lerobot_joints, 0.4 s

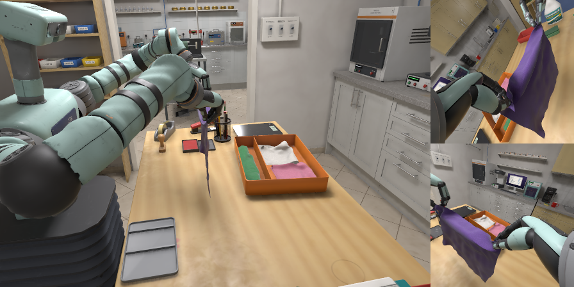R joints 91 76 -56 113 -102 63 -133, 493 -111 1212, -6 57 -82, 98 18 5, 0, tips 14 35 106, 18 46 106, 4 42 107. L joints 101 68 -60 109 114 -87 63, 493 119 1206, 5 -3 -100, -86 50 -5, 0, tips 13 -35 103, 17 -46 104, 4 -44 105. Torso joints 262. Base. Camera 432 -791 1448, 11 90 -41, 99 -13 -3
{"right_j1.pos": 91.1, "right_j2.pos": 76.4, "right_j3.pos": -56.2, "right_j4.pos": 112.5, "right_j5.pos": -101.8, "right_j6.pos": 63.0, "right_j7.pos": -132.6, "right_grip.pos": 0, "right_thumb_x.pos": 14.4, "right_thumb_y.pos": 35.5, "right_thumb_z.pos": 105.7, "right_index_x.pos": 17.9, "right_index_y.pos": 46.0, "right_index_z.pos": 106.3, "right_middle_x.pos": 4.5, "right_middle_y.pos": 41.7, "right_middle_z.pos": 107.3, "left_j1.pos": 101.1, "left_j2.pos": 68.4, "left_j3.pos": -60.0, "left_j4.pos": 108.9, "left_j5.pos": 114.2, "left_j6.pos": -86.5, "left_j7.pos": 63.3, "left_grip.pos": 0, "left_thumb_x.pos": 13.2, "left_thumb_y.pos": -34.5, "left_thumb_z.pos": 102.7, "left_index_x.pos": 17.1, "left_index_y.pos": -46.0, "left_index_z.pos": 104.2, "left_middle_x.pos": 3.6, "left_middle_y.pos": -44.3, "left_middle_z.pos": 104.6, "t1.pos": 262.2, "forward.pos": 0.0, "left.pos": 0.0, "turn_left.pos": 0.0}

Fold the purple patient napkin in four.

{"right_j1.pos": 91.1, "right_j2.pos": 78.0, "right_j3.pos": -55.5, "right_j4.pos": 117.5, "right_j5.pos": -103.4, "right_j6.pos": 62.9, "right_j7.pos": -128.1, "right_grip.pos": 0, "right_thumb_x.pos": 14.2, "right_thumb_y.pos": 52.9, "right_thumb_z.pos": 99.5, "right_index_x.pos": 16.8, "right_index_y.pos": 34.8, "right_index_z.pos": 101.9, "right_middle_x.pos": 3.9, "right_middle_y.pos": 34.5, "right_middle_z.pos": 103.7, "left_j1.pos": 100.7, "left_j2.pos": 71.4, "left_j3.pos": -59.8, "left_j4.pos": 114.6, "left_j5.pos": 114.0, "left_j6.pos": -86.1, "left_j7.pos": 66.1, "left_grip.pos": 0, "left_thumb_x.pos": 14.3, "left_thumb_y.pos": -41.6, "left_thumb_z.pos": 100.1, "left_index_x.pos": 17.2, "left_index_y.pos": -41.7, "left_index_z.pos": 103.0, "left_middle_x.pos": 3.7, "left_middle_y.pos": -42.4, "left_middle_z.pos": 103.7, "t1.pos": 262.2, "forward.pos": -0.1, "left.pos": 0.1, "turn_left.pos": 0.0}
